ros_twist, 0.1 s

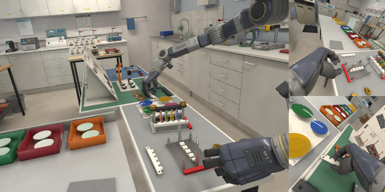R 438 -619 875, 0 0 -100, 99 15 0, 15, tips 15 30 124, 24 59 126, 7 60 125, -9 40 60, -21 40 54. L 473 89 963, 1 -76 -65, -100 -1 0, 18, tips 15 -30 125, 24 -63 125, 6 -63 125, -10 -40 66, -22 -39 60. Base. Camera 712 428 1274, -21 -91 -35, -96 25 -8

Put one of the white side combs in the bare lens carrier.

right_twist: {linear: {x: 0.000, y: 0.033, z: 0.138}, angular: {x: -0.03, y: 0.00, z: -0.04}}
right_gripper: {position: 0.000}
right_thumb: {thumb_x: 0.000, thumb_y: 0.000, thumb_z: 0.000}
right_index: {index_x: 0.000, index_y: 0.000, index_z: 0.000}
right_middle: {middle_x: 0.000, middle_y: 0.000, middle_z: 0.000}
right_ring: {ring_x: 0.000, ring_y: 0.000, ring_z: 0.000}
right_little: {little_x: -0.003, little_y: 0.010, little_z: -0.014}
left_twist: {linear: {x: 0.000, y: 0.000, z: 0.000}, angular: {x: 0.00, y: 0.00, z: 0.00}}
left_gripper: {position: 0.018}
left_thumb: {thumb_x: 0.000, thumb_y: 0.000, thumb_z: 0.000}
left_index: {index_x: 0.000, index_y: 0.000, index_z: 0.000}
left_middle: {middle_x: 0.000, middle_y: 0.000, middle_z: 0.000}
left_ring: {ring_x: 0.000, ring_y: 0.000, ring_z: 0.000}
left_little: {little_x: 0.000, little_y: 0.000, little_z: 0.000}
cmd_vel: {linear: {x: 0.000, y: 0.000}, angular: {z: 0.00}}
